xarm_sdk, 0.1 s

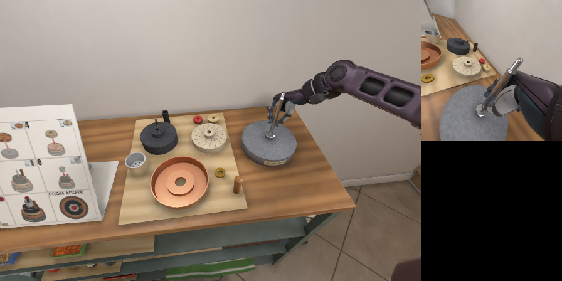R 543 -259 120, -16 25 -96, 83 55 0, 9, tips 13 28 105, 21 48 105, 5 50 106, -9 35 47, -18 35 42. Base. Camera 129 -13 528, 66 -8 -75, -13 -99 0
arm.set_servo_cartesian([543.2, -259.4, 120.3, 179.9, -17.2, 123.7])
arm.set_gripper_position(92)
arm.move_thumb(13.4, 27.6, 104.5)
arm.move_index(20.6, 47.9, 105.4)
arm.move_middle(5.2, 49.8, 105.6)
arm.move_ring(-8.6, 35.0, 47.1)
arm.move_little(-18.4, 35.4, 42.4)
base.move(0.0, 0.0, 0.0)

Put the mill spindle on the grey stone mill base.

arm.set_servo_cartesian([543.1, -259.7, 116.2, 180.2, -16.9, 125.8])
arm.set_gripper_position(402)
arm.move_thumb(12.4, 12.4, 104.1)
arm.move_index(20.1, 65.4, 104.9)
arm.move_middle(5.2, 66.0, 104.5)
arm.move_ring(-8.6, 34.5, 50.1)
arm.move_little(-18.4, 34.4, 44.9)
base.move(-0.3, -0.1, 0.0)
